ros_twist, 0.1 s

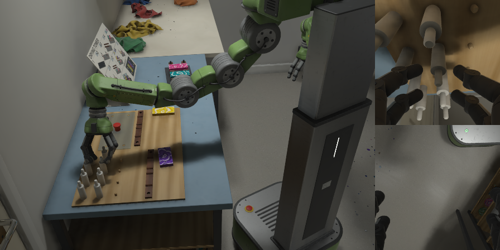R 338 -310 23, 0 0 -100, 0 100 0, 126, tips 18 -74 147, 18 74 147, -18 74 147, -18 -74 147. L 157 806 84, -34 22 -91, -56 -83 1, 37, tips 18 27 147, 18 -26 147, -18 -27 147, -18 26 147. Base. Camera -830 936 887, 73 -35 -58, -47 -88 -5

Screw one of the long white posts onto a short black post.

right_twist: {linear: {x: 0.000, y: 0.000, z: 0.000}, angular: {x: 0.00, y: 0.00, z: 0.00}}
right_gripper: {position: 0.126}
right_thumb: {thumb_x: 0.000, thumb_y: 0.000, thumb_z: 0.000}
right_index: {index_x: 0.000, index_y: 0.000, index_z: 0.000}
right_middle: {middle_x: 0.000, middle_y: 0.000, middle_z: 0.000}
right_ring: {ring_x: 0.000, ring_y: 0.000, ring_z: 0.000}
left_twist: {linear: {x: -0.025, y: 0.017, z: -0.064}, angular: {x: 0.00, y: 0.00, z: 0.00}}
left_gripper: {position: 0.037}
left_thumb: {thumb_x: 0.000, thumb_y: 0.000, thumb_z: 0.000}
left_index: {index_x: 0.000, index_y: 0.000, index_z: 0.000}
left_middle: {middle_x: 0.000, middle_y: 0.000, middle_z: 0.000}
left_ring: {ring_x: 0.000, ring_y: 0.000, ring_z: 0.000}
cmd_vel: {linear: {x: 0.000, y: 0.000}, angular: {z: 0.00}}
